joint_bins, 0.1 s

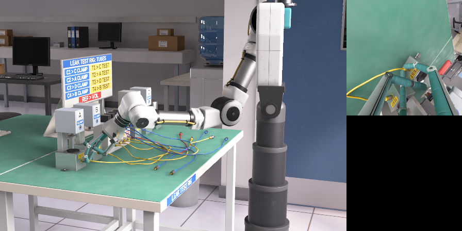R joints 20 -13 -37 74 -29 -69 51, 667 52 36, 64 -9 -76, 75 -11 65, 34, tips 0 53 154, 7 0 198, -10 1 198. Torso joints 467. Base. Camera -22 1854 562, 19 -96 -18, -98 -20 0

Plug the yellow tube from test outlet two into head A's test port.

129 128 128 126 129 129 128 47 128 128 128 130 127 129 127 127 129 128 128 128 128
